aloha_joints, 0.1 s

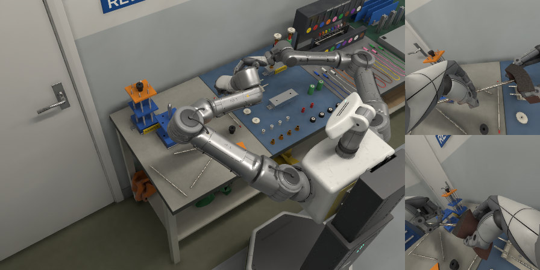R joints 73 58 -59 109 102 -33 56, 647 -10 199, -33 78 -54, 92 40 2, 36, tips 13 20 135, 25 73 136, 7 71 136, -11 78 132. L joints 105 61 -85 131 70 -86 130, 600 100 213, 14 -24 -96, -86 -50 0, 0, tips 18 -43 123, 20 -59 124, 7 -48 68, -11 -47 60. Torso joints 562. Base. Camera -315 826 1362, 52 -34 -78, -54 -84 1
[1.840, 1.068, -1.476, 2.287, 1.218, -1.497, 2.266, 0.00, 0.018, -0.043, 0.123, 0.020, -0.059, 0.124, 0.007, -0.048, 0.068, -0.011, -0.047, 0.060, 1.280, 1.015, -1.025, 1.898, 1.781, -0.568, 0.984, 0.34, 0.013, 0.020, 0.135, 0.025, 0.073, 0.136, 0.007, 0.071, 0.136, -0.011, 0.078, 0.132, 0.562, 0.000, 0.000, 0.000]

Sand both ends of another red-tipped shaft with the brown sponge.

[1.843, 1.068, -1.475, 2.280, 1.222, -1.497, 2.263, 0.00, 0.021, -0.071, 0.107, 0.026, -0.033, 0.104, 0.007, -0.049, 0.068, -0.011, -0.047, 0.060, 1.290, 0.955, -1.002, 1.805, 1.816, -0.612, 0.925, 0.20, 0.015, 0.028, 0.135, 0.025, 0.069, 0.135, 0.007, 0.068, 0.135, -0.012, 0.076, 0.131, 0.561, 0.000, 0.000, 0.000]
